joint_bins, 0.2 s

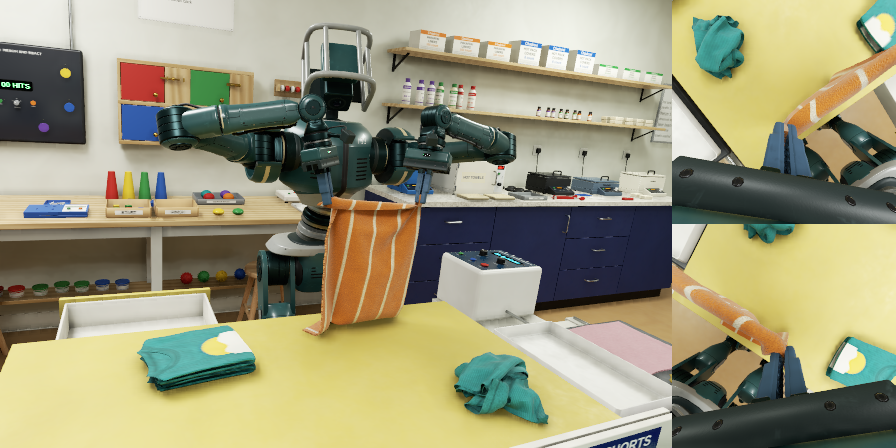R joints 106 51 -81 125 -76 87 -150, 374 -135 1158, 18 20 -96, 72 -69 -1, 5. L joints 104 47 -78 123 -78 89 -148, 379 116 1162, 19 -20 -96, -73 -68 0, 3. Torso joints 455. Base. Camera 1398 -563 1368, -89 39 -23, 39 92 8

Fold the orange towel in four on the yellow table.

120 121 122 114 119 128 121 3 121 121 121 112 120 129 119 1 128 128 128 128
